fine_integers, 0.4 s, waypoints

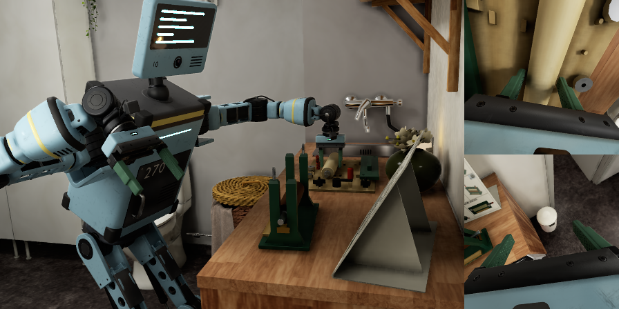R 464 -442 1140, 70 -6 -71, -8 -100 0, 110. L 451 621 924, 0 0 -100, -98 -22 0, 60. Base. Camera 1073 -1136 1381, -51 83 -21, 86 52 -6
46360,-44185,113996,28773,-1160,11806,11000,45110,62109,92374,-24543,19583,-45,6013,0,0,0

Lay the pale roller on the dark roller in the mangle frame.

46359,-44189,113989,28774,-1161,11805,11000,45139,62070,92391,-24537,19587,-43,4013,9,-35,-4
